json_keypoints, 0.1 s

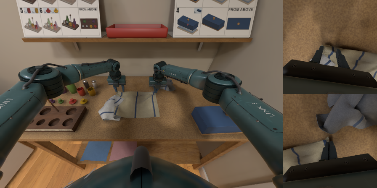R 651 -105 65, 18 1 -98, -1 -100 -1, 2. L 649 158 78, 17 0 -98, 0 -100 0, 42. Base. Head 0 41. Camera 114 0 511, 75 0 -66, 0 -100 0
{"right": {"points": [629.8, -105.6, 183.5, 651.3, -93.9, 65.5, 651.2, -115.8, 65.3]}, "left": {"points": [628.5, 158.7, 196.3, 649.3, 127.3, 78.3, 649.4, 189.5, 78.1]}, "base": [0.0, 0.0, 0.000], "head": [0.001, 0.722]}

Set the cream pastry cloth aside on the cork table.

{"right": {"points": [629.5, -105.5, 183.7, 651.1, -93.8, 65.7, 650.9, -115.8, 65.5]}, "left": {"points": [625.4, 161.7, 215.5, 646.2, 126.2, 97.5, 646.2, 196.4, 97.3]}, "base": [-0.1, 0.1, 0.000]}
